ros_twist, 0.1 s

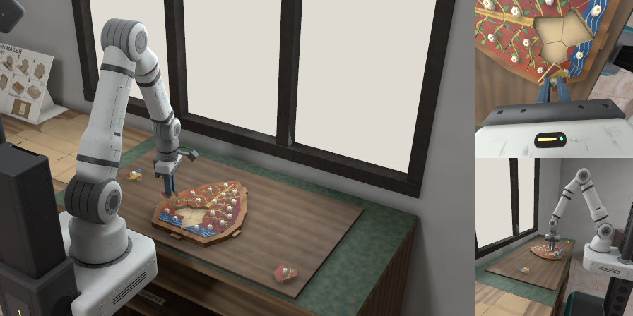R 438 67 841, 0 1 -100, -96 -29 0, 13. Base. Camera -787 -958 1849, 74 46 -49, 53 -85 0

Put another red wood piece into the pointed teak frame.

twist: {linear: {x: 0.050, y: -0.177, z: -0.015}, angular: {x: -0.02, y: 0.01, z: -1.61}}
gripper: {position: 0.006}
cmd_vel: {linear: {x: 0.000, y: 0.000}, angular: {z: 0.00}}
